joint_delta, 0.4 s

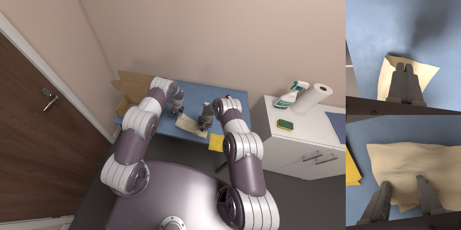R joints -13 73 13 65 0 29 13, 523 -81 815, 0 0 -100, 0 100 0, 44. L joints -8 61 18 67 0 34 -94, 544 122 884, 1 0 -100, 98 -21 1, 2. Torso joints 813. Base. Camera 14 18 1678, 55 14 -82, 24 -97 0

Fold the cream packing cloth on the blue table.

R500501501501499499501501 L502430520565503488453501 B500500500
